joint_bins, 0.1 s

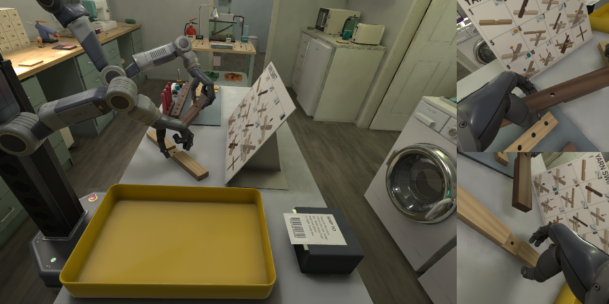R joints -15 12 10 97 12 -71 -42, 495 -119 847, 18 -17 -97, 74 68 2, 54, tips 15 12 124, 24 81 125, 6 81 125, -10 41 64, -22 39 57. L joints -10 33 33 79 19 -89 -28, 544 177 885, -12 -35 -93, -96 29 1, 34, tips 15 -22 124, 23 -71 125, 6 -71 125, -10 -42 56, -22 -41 51. Torso joints 602. Base. Camera 632 -710 1276, 4 81 -58, 100 0 6

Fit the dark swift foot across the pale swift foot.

136 121 135 139 142 125 124 142 128 128 128 128 128 128 128 128 128 128 128 128 128 128 128 121 128 124 127 131 128 129 50 128 128 128 128 128 128 128 128 128 128 128 128 128 128 128 128 128 128 128
